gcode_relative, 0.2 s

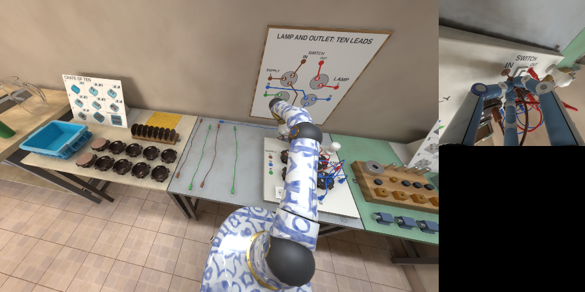R 626 -143 70, -24 -60 -77, -9 -77 63, 3, tips 0 -5 142, 13 3 146, -10 3 145. Base. Head 12 52. Camera 14 166 717, 61 12 -78, 20 -98 0

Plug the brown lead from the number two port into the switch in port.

G91 G1 X-0.4 Y0.1 Z-6.2 A0.0 B0.0 C0.0 S8.8
